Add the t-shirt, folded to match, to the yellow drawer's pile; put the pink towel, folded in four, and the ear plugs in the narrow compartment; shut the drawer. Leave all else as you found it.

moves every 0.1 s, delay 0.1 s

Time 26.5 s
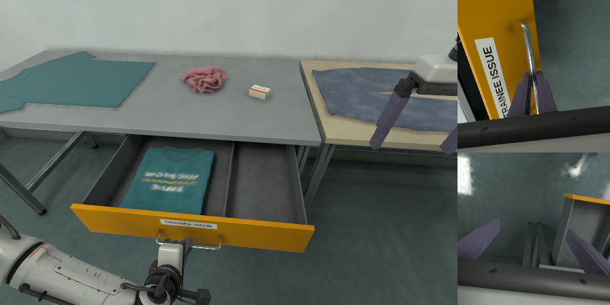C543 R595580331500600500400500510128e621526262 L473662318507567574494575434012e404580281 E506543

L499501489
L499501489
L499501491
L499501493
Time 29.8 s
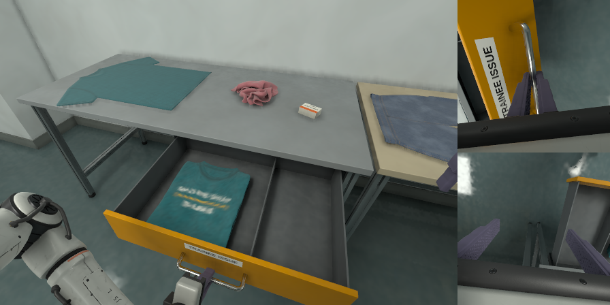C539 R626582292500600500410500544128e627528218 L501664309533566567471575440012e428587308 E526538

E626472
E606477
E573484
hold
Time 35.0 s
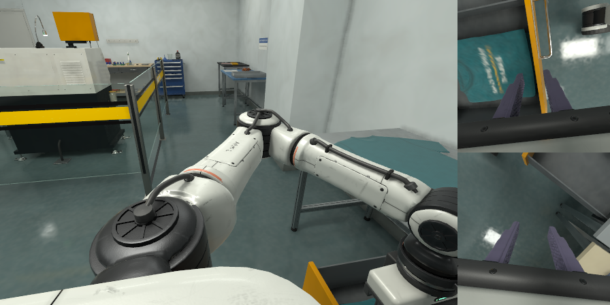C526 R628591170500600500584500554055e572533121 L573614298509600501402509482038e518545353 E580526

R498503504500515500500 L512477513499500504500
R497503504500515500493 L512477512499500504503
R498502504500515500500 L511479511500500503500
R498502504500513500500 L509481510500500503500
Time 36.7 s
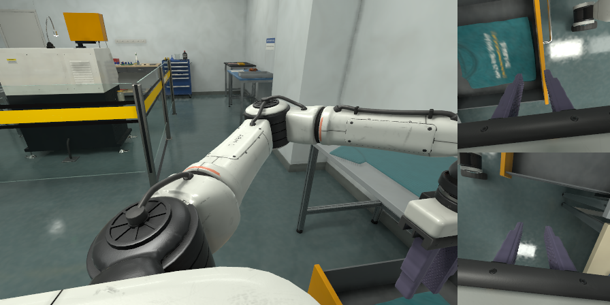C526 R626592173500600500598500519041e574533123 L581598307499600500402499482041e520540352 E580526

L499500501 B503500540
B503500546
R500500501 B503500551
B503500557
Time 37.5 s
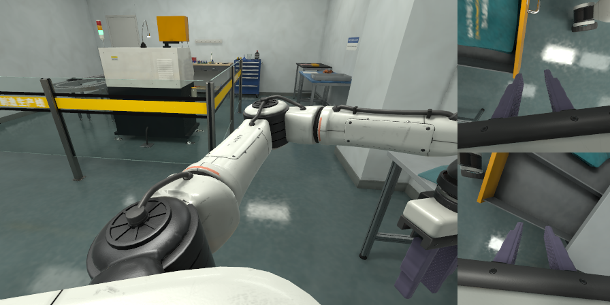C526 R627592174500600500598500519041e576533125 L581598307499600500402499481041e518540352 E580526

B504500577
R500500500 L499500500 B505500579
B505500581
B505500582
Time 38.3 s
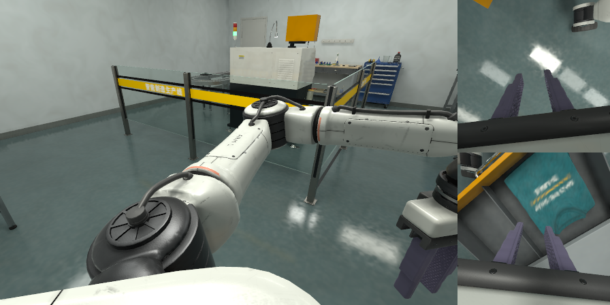C526 R627592174500600500598500519041e576533125 L581598307499600499402499481041e517540352 E580526

B505500580
B505501578
B504501576
B504500572
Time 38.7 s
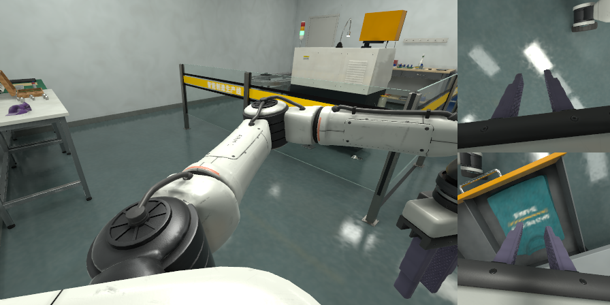C526 R627592174500600500598500519041e575533125 L581598307499600500402499481041e517540352 E580526

B504500568
B504500564
B503500559
B503500554
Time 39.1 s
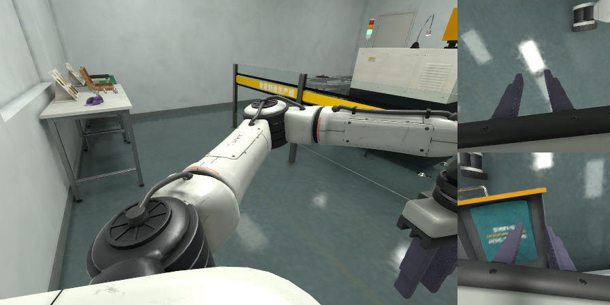C526 R627592174500600499598500519041e575533124 L581598307499600499402499481041e518540352 E580526

B503500549
R500500499 B503500543
L501500500 B502500536
B502500530
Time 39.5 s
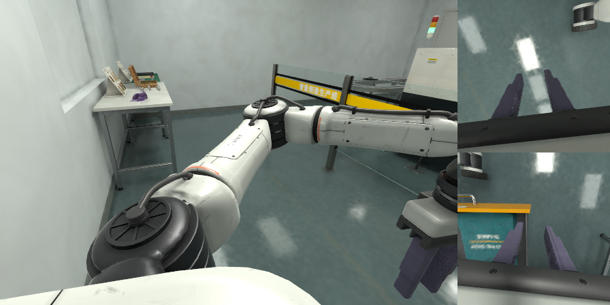C526 R627592174500600499598500519041e574533123 L581598307499600499402499481041e519540352 E580526

L500499499 B501500523
R500500499 B501500517
R499500498501501500500 L501500499 B500500510
R500500499 B501500504
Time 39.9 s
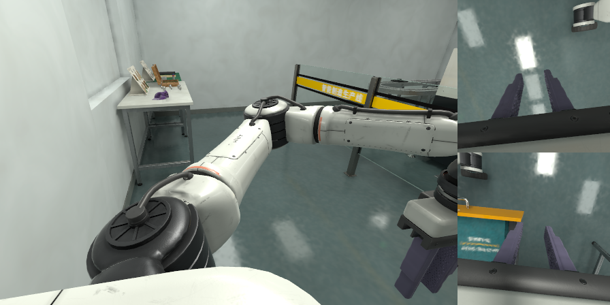C526 R626592173500600500598500519041e572533122 L581598307499600500402499481041e521540351 E580526

R500500500500500500500 B506500500
B514500499
L501501500 B522500499
B530500500
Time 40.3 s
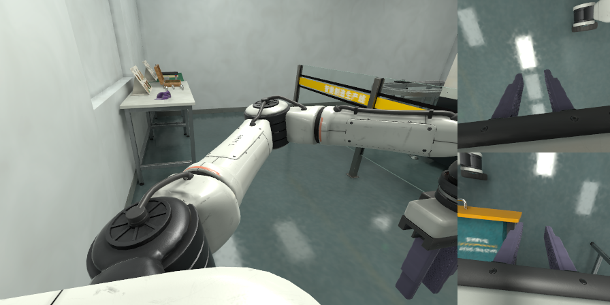C526 R626592173500600500598500519041e574533122 L581598307500600500402499481041e523540351 E580526

B538500500
B545500500
B551500500
B556500500
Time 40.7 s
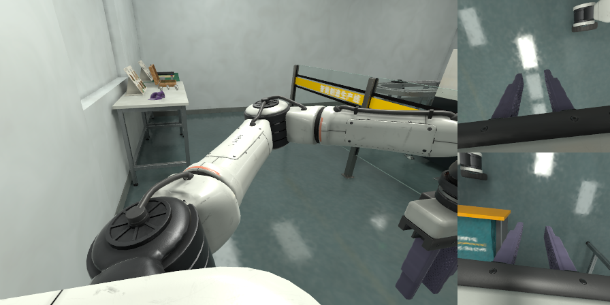C526 R626592173500600500598500518041e575533122 L581598307499600500402499481041e525540352 E580526

B561500499
B565500499
B567500499
L500500500500501500500 B569500499
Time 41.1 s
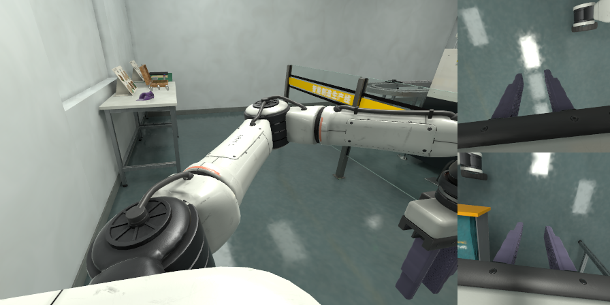C526 R626592173500600500598500518041e576533122 L581598307499600500402499481041e525540352 E580526

B569500500
B569500500
B568500499
B565500499
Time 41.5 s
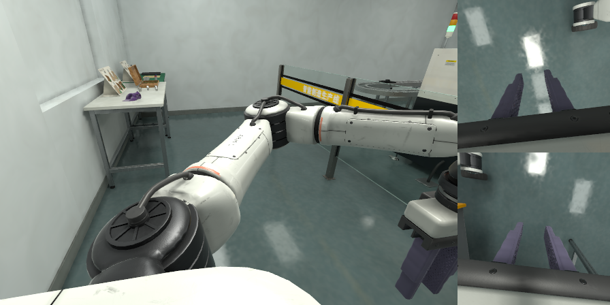C526 R626592173500600500598500518041e576533122 L581598307499600500402499482041e525540352 E580526

B562500500
B557500500
L500500500 B552500499
B546500499
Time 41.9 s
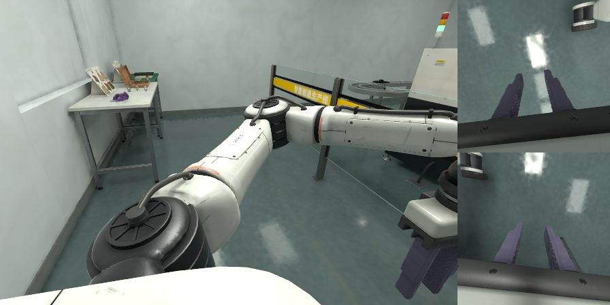C526 R626592173500600500598500518041e575533122 L581598307499600500402499482041e524540352 E580526

B539500500
B532500500
B524500500
B516500500
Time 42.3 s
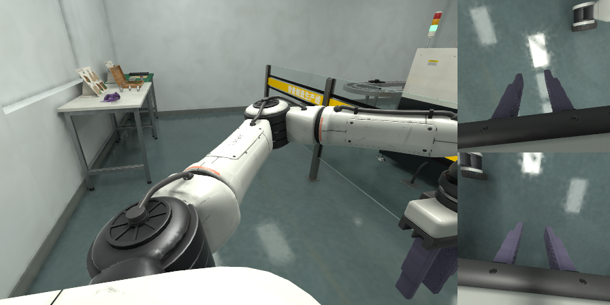C526 R626592173500600500598500518041e573533122 L581598307499600500402499482041e522540351 E580526

B508500500
B503500497
B503500492
B508500486
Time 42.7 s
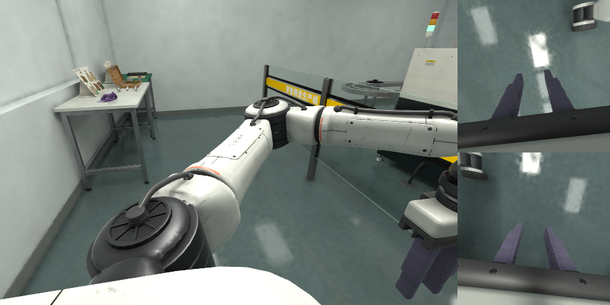C526 R626592173500600500598500518041e572533121 L581598307499600500402499482041e522540351 E580526

B513500479
R501501499 B516500472
B520499466
L500500499 B523499460
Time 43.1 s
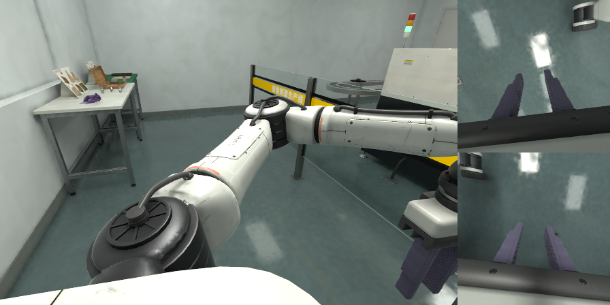C526 R626592173500600500598500518041e572533120 L581598307499600500402499482041e525540351 E580526

B526499454
B529499448
R500500499 B532498443
L501500499 B535498438
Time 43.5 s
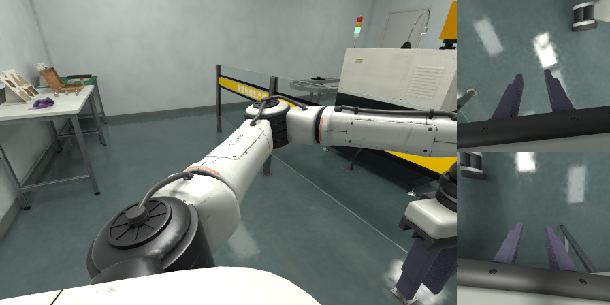C526 R626592173500600500598500518041e572533120 L581598307499600500402499482041e527540350 E580526

B538498434
B540498430
B541497427
B543497423
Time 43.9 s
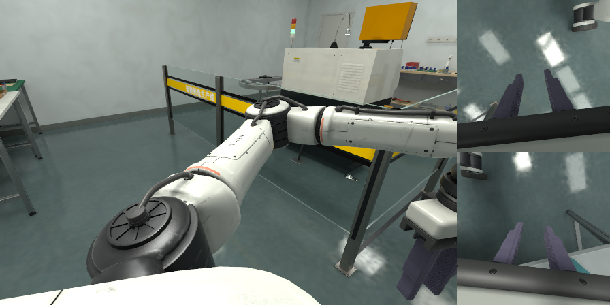C526 R626592173500600500598500518041e571533119 L582598307499600500402499482041e528540350 E580526

B544496421
B546496419
B547496418
R500500499 B547497416
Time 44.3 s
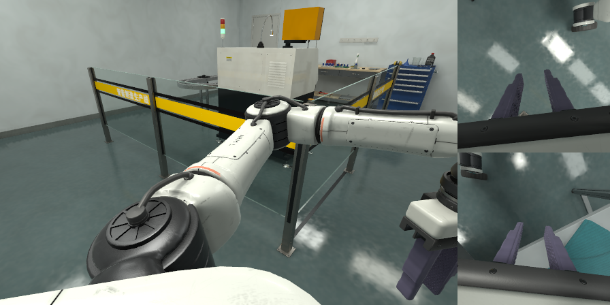C526 R626592173500600500598500518041e572533119 L582598307499600500402499482041e529540350 E580526

B547497416
B546496417
B546496418
B546497419
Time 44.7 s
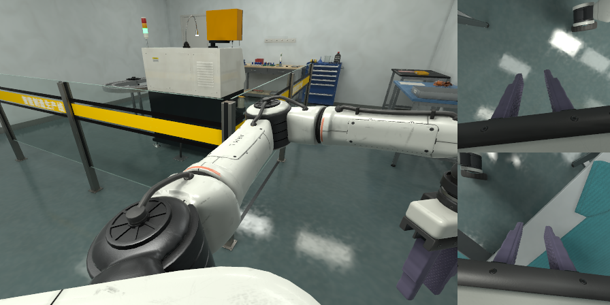C526 R626592173500600500598500518041e572533121 L581598307499600500402499482041e522540351 E580526

B545497420
B543497423
B541497426
B539497430
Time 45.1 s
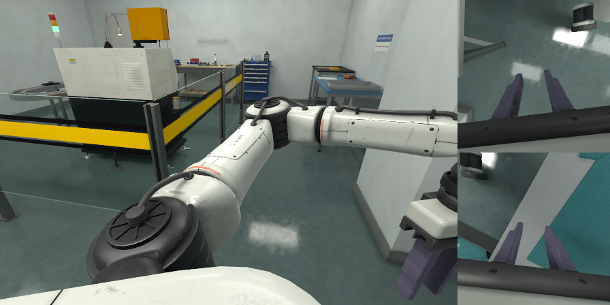C526 R626592173500600500598500518041e571533119 L581598307499600500402499482041e528540350 E580526

B538498434
B535498438
B532498442
R499500500 B529499448
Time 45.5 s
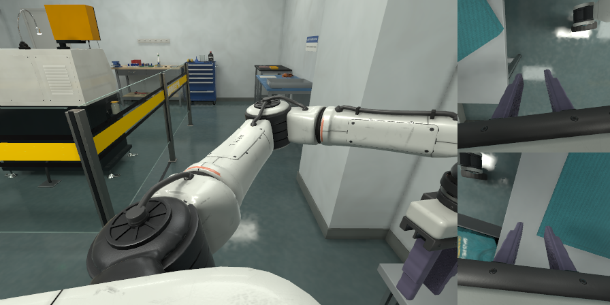C526 R626592173500600500598500519041e571533120 L581598307499600500402499482041e526540350 E580526

B526499454
R500500501 B523499459
R500500501 B520499465
L499499500 B516500472
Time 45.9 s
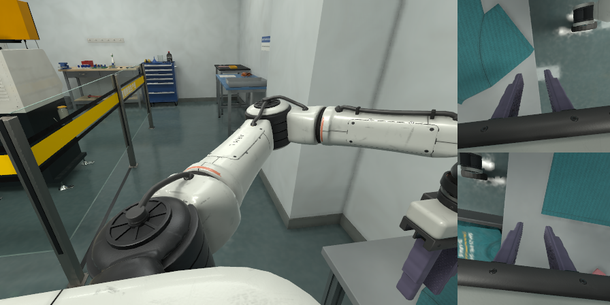C526 R626592173500600500598500518041e572533121 L581598307499600500402499482041e524540351 E580526

L499500501 B512500479
B508500485
R500499501 L499500501 B505500492
hold
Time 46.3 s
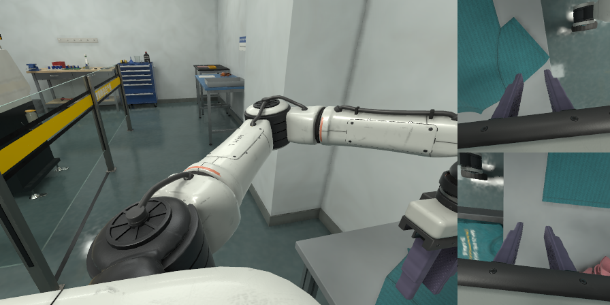C526 R626592173500600500598500518041e572533122 L581598307499600500402499482041e522540351 E580526

hold
hold
hold
hold
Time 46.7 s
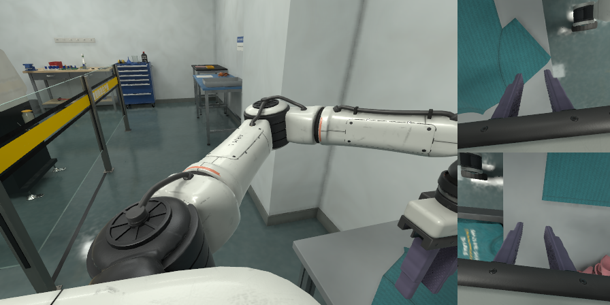C526 R626592173500600500598500518041e572533122 L581598307499600500402499482041e521540351 E580526

hold
hold
E488502
E464507
E433513
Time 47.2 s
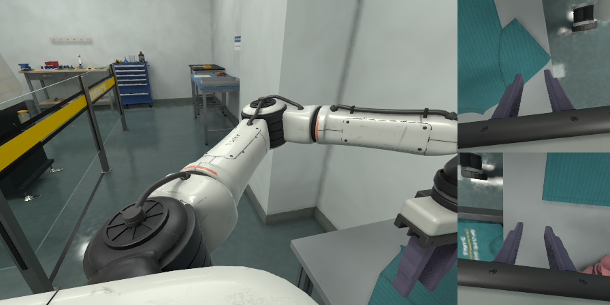C526 R629592180500600500597500523041e577533125 L577598311499600500403499477041e515540352 E577526

E402519
E375524
E357528
E347530
